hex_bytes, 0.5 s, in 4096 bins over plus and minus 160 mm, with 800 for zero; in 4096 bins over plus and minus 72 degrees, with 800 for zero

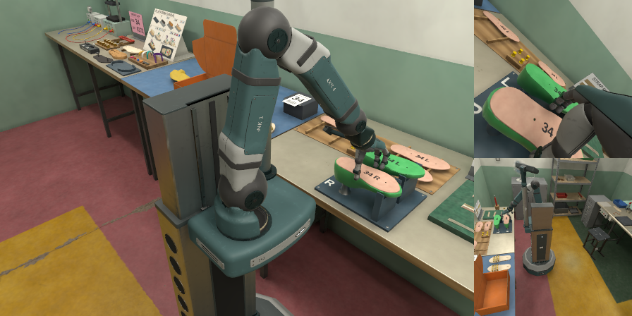R 371 625 855, 6 100 -3, 85 -3 53, 79, tips 15 -1 124, 24 90 125, 7 95 125. Base. Camera 748, -2 55 83, 100 4 0

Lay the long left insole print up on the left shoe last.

841A5D6AA7FC7FB7D926E7FF80C8018008008007FF7EE801800800800
